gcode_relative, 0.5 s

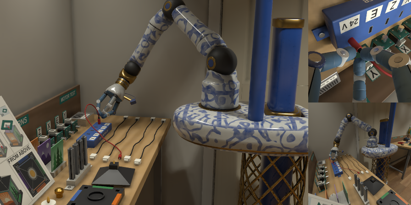R 558 -87 72, 42 57 -71, 40 59 70, 6, tips 0 -14 145, 9 5 145, -9 4 145. Base. Camera 66 1374 510, 17 -95 -25, -98 -18 0

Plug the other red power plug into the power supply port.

G91 G1 X-33.2 Y-18.6 Z73.4 A1.0 B1.9 C-1.6 S15.3
